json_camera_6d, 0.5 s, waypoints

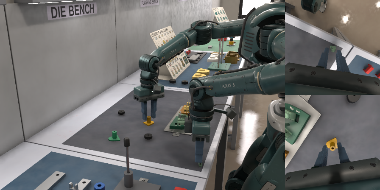R 25 81 1175, 0 95 33, -85 17 -49, 28. L 165 178 890, 1 94 33, -15 33 -93, 22. Base. Camera 1355, -1 -95 -33
{"right": {"position": [0.025, 0.081, 1.175], "rotation": [0.524, 0.276, -0.806, -0.852, 0.174, -0.494], "gripper": 0.028}, "left": {"position": [0.165, 0.178, 0.890], "rotation": [0.988, 0.045, -0.147, -0.153, 0.326, -0.933], "gripper": 0.022}, "base": [0.000, 0.000, 0.000]}

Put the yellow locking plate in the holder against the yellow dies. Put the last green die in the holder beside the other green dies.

{"right": {"position": [0.025, 0.081, 1.175], "rotation": [0.524, 0.276, -0.806, -0.852, 0.174, -0.494], "gripper": 0.000}, "left": {"position": [0.165, 0.178, 0.890], "rotation": [0.988, 0.045, -0.147, -0.153, 0.325, -0.933], "gripper": 0.000}, "base": [0.000, 0.000, 0.000]}
